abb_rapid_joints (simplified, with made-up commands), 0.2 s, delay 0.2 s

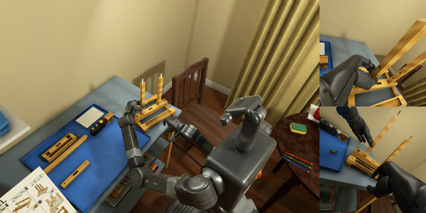R joints 12 -5 -33 125 -38 -81 30, 467 -72 58, 42 -7 -91, 89 -16 43, 13, tips 15 28 124, 15 66 125, 6 44 75, -10 40 66, -21 39 60. L joints 56 12 -36 67 72 -45 38, 656 -34 129, -7 -90 -42, -100 6 2, 15, tips 14 -32 124, 24 -62 125, 7 -62 125, -10 -43 56, -22 -42 51. Torso joints 244. Base. Camera -67 631 1137, 45 -53 -72, -71 -70 7
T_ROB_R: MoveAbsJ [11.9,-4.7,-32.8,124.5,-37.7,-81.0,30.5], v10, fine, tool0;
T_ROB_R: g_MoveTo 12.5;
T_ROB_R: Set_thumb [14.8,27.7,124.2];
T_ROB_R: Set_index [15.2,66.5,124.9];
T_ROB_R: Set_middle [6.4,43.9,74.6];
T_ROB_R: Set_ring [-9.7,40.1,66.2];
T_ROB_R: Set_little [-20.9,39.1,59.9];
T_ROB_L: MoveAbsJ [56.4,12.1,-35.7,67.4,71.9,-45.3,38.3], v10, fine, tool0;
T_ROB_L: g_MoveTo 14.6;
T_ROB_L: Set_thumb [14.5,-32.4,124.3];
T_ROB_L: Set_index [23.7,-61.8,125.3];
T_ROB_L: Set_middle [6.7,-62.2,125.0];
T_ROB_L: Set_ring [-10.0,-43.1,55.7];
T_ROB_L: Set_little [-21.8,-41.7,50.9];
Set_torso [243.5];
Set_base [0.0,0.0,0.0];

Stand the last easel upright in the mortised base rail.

T_ROB_R: g_MoveTo 12.9;
T_ROB_R: Set_thumb [15.2,27.5,124.1];
T_ROB_R: Set_index [14.7,66.6,124.9];
T_ROB_R: Set_middle [6.3,43.9,74.4];
T_ROB_R: Set_little [-20.7,39.1,60.0];
T_ROB_L: MoveAbsJ [55.5,11.8,-35.4,66.8,72.7,-44.3,36.5], v20, fine, tool0;
T_ROB_L: g_MoveTo 0.0;
T_ROB_L: Set_thumb [17.6,-54.4,116.3];
T_ROB_L: Set_index [22.1,-51.5,122.0];
T_ROB_L: Set_middle [6.0,-52.2,120.9];
T_ROB_L: Set_ring [-10.3,-42.6,55.9];
T_ROB_L: Set_little [-21.2,-41.0,51.2];
Set_base [0.0,0.1,0.0];
